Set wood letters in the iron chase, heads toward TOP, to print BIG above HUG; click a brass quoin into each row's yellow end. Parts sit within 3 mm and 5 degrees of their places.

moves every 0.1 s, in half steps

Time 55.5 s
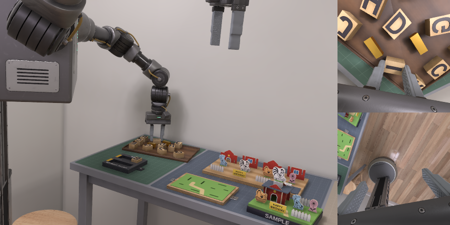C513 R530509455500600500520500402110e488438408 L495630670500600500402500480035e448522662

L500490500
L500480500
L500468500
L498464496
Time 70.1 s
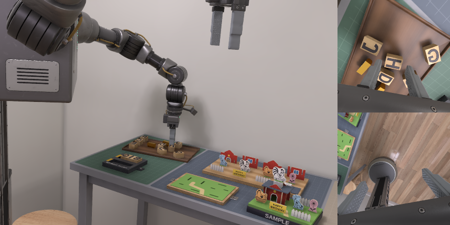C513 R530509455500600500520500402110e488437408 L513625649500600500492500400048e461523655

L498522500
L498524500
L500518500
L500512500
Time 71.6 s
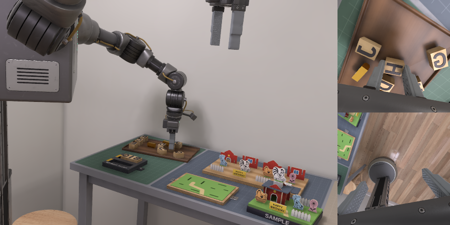C513 R530509455500600500520500402110e488437408 L513630649500600500492500400035e462527653

L498490500
L498480500
L500468500
L500464500
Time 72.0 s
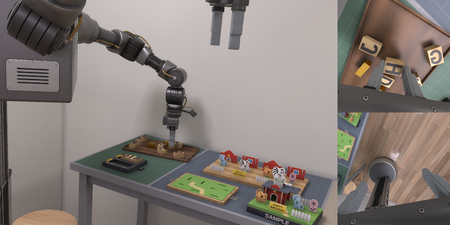C513 R530509455500600500520500402110e488437408 L512626649500600500492500400035e461525654

L496464494500508500500
L492472488500520500500
L485482476500542500500
L475490465500560500500e492480510
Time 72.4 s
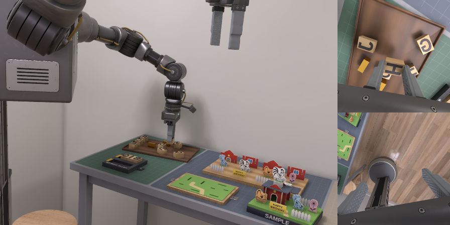C513 R530509455500600500520500402110e488437408 L510621645500600500471500404035e459521656

L467496453500580500500
L463498445500594500500
L457500441500602502500
L457500441500602502500
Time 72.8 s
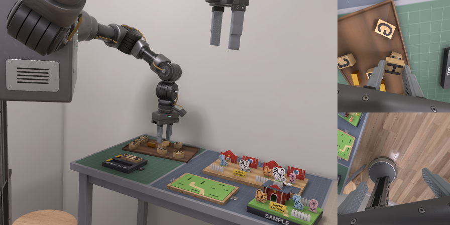C513 R530509455500600500520500402110e488437408 L502620634500600500418500443035e457518658

L457500441500602502500e504488500
L459502441500600500500e506490498
L459500441500600500500e508494496
L459500441500600500500e510496494
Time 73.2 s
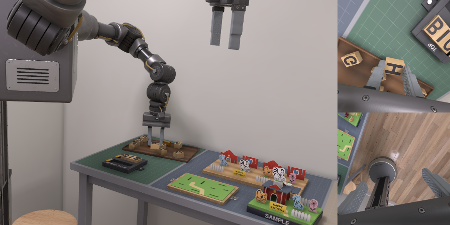C513 R530509455500600500520500402110e488437408 L494621622500600501401500511035e458516658

L459500441500602502500e516498490
L459500439500602502500e520500488
L459500441500600500500e522502484
L459500441498602500500e524504481
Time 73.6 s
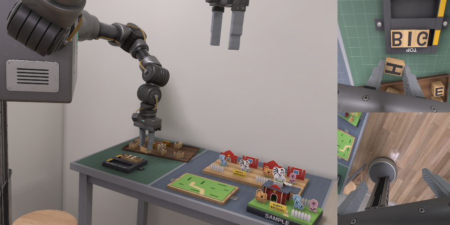C513 R530509455500600500520500402110e488438408 L485621610501600501434500575035e462516655

L459500441498602500500e529504477
L457502441500602502500e533510475
L459500441500602500500e537510469
L459500443500598500500e537514465
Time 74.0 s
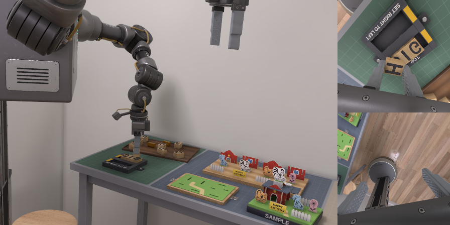C513 R530509455500600500520500402110e488437408 L477621598500600500500500600035e469518650

L463500449500588500500
L469500457500574502500
L479506470500552502500
L486510482500532500500
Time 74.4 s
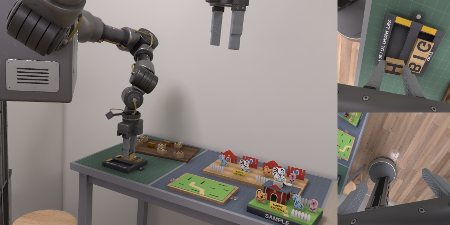C513 R530509455500600500520500402110e488437408 L471622590500600500546500589035e475521644

L494512492500514500500
L498512496
L500508500
L500504500
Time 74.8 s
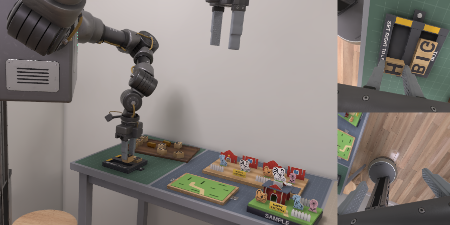C513 R530509455500600500520500402110e488437408 L471624589500600500549500587035e475523643

hold
hold
L500500500
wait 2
L500506500500502500500
L500512500
L500514500
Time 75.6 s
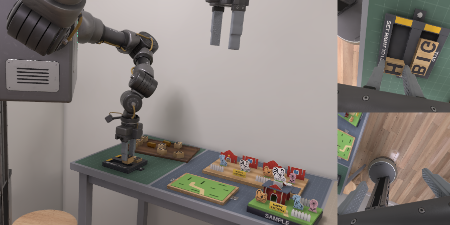C513 R530509455500600500520500402110e488437408 L471625589500600500550500587035e475524643

L500514500
L500514500
L500512500
L500512500
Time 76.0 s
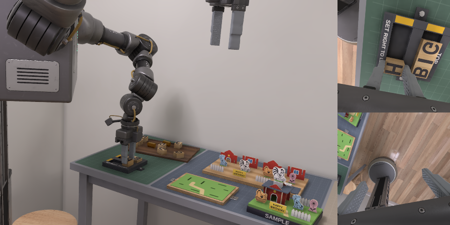C513 R530509455500600500520500402110e488437408 L471628589500600500549500587035e474527642

L500512500
L502512498
L502510498
hold
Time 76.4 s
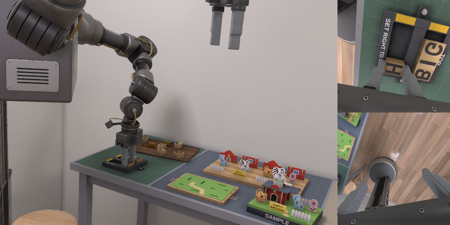C513 R530509455500600500520500402110e488437408 L471630589500600500550500587035e474529642

hold
L500502500500500500513
hold
hold
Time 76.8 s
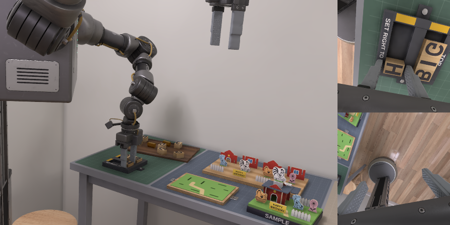C513 R530509455500600500520500402110e488437408 L471631589500600500549500587048e474529642

hold
L500496500
L500486500
L502474502
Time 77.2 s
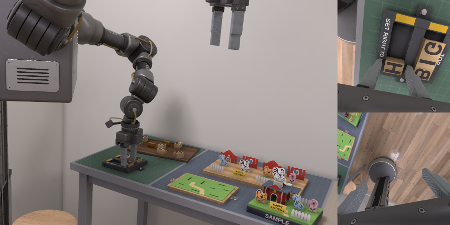C513 R530509455500600500520500402110e488437408 L471629589500600500550500587048e474528642

L506466508500496500500
L512466518500488500500
L525474539500474500500e481462530
L537484559500462500500
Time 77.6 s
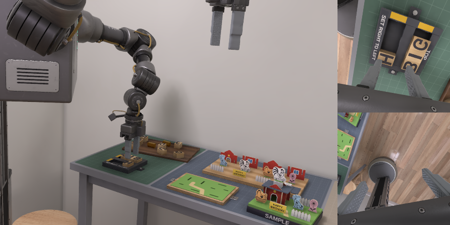C513 R530509455500600500520500402110e488437408 L475623595500600500538500592048e473522646

L550492577500452500500
L558498589500444500500
L562500595500438500500
L562500595500438498500
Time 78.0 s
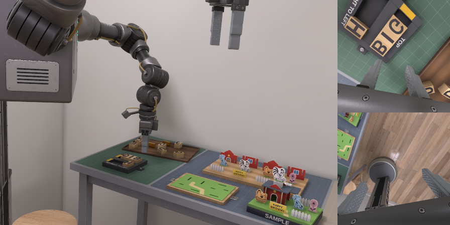C513 R530509455500600500520500402110e488437408 L487622613500600500499500600048e463517655

L562500595500440498500
L560500593500442500500
L554500583500446500500e492494506
L545500567502456500500e504494498
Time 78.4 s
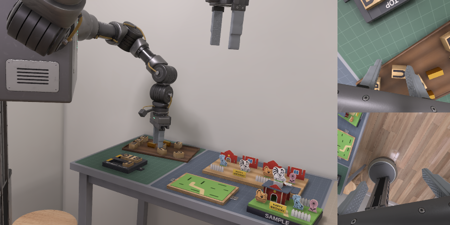C513 R530508455500600500520500402110e488437408 L498622631500600499460501591048e458515658

L533506549502470498500
L519510528500482498500
L508512512500492500500
L502508504
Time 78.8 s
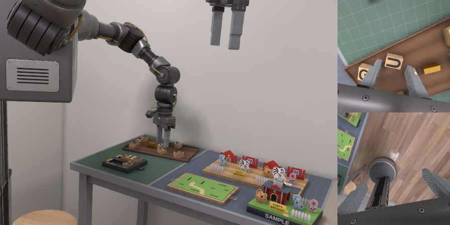C513 R530509455500600500520500402110e488437408 L502624636500600499449500586048e459516657

L500504500502500500500
hold
hold
hold
L500508500
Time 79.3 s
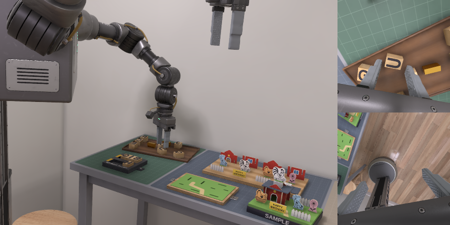C513 R530509455500600500520500402110e488437408 L502625636500600500449500586048e459516657

L500516500
L498522500
L498522500500498500500
L500518500
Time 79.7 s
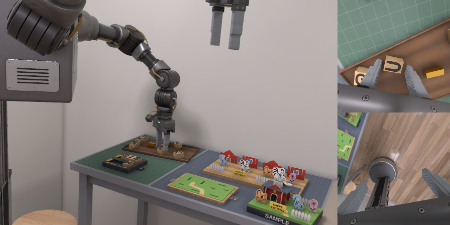C513 R530509455500600500520500402110e488437408 L502629637500600500448500586048e460519656

L500512498
hold
L500502500
hold
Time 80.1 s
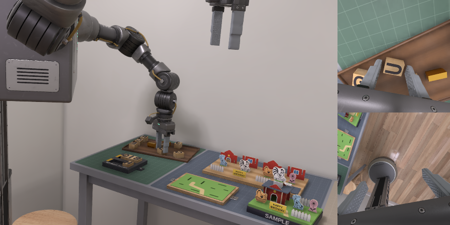C513 R530509455500600500520500402110e488437408 L502630636500600500448500585048e460520656

L500500500500500500477
hold
hold
hold
